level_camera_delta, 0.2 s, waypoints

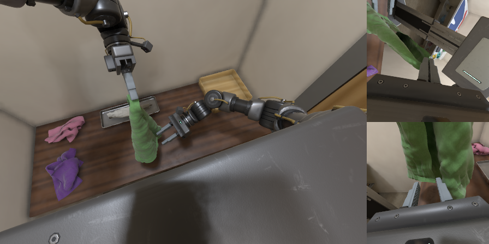R -93 657 262, -82 29 -49, -52 0 86, 40. L -142 372 277, 24 59 -77, 38 -79 -49, 2. Base. Camera 819, 0 89 46, 100 0 0

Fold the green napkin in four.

R496500506500498500500 L499500500500499500501
